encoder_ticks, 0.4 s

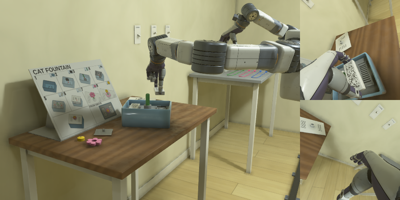R joints 100 41 -71 113 -109 98 -114, 530 -137 299, 0 0 -100, 100 0 0, 96, tips 15 -12 123, 21 106 124, 4 106 125, -13 107 122, -28 104 102. L joints 104 79 -100 101 105 -58 -21, 527 383 162, 0 1 -100, -78 63 0, 85, tips 14 5 125, 24 -96 125, 6 -96 125, -10 -43 56, -22 -42 51. Torso joints 605. Base. Camera -389 1300 434, 71 -67 -24, -68 -73 0
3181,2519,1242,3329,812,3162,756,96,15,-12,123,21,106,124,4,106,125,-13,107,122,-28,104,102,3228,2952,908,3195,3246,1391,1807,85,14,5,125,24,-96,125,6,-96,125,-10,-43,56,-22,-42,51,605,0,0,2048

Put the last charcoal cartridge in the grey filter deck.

3182,2519,1243,3329,813,3163,756,96,15,-12,123,21,106,124,4,106,125,-13,107,122,-28,104,102,3203,2905,855,3155,3326,1437,1654,71,15,-13,128,23,-86,126,6,-87,125,-10,-44,56,-21,-42,51,604,0,0,2048
